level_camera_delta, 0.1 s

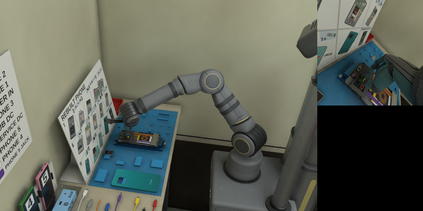R -105 885 1068, -9 100 0, 9 1 100, 0, tips 15 30 90, 16 47 91, 5 37 54. Base. Camera 928, 2 57 82, 100 -3 0

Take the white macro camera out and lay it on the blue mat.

R510501520501497518500t500503498i500497499m500500501 B500500500
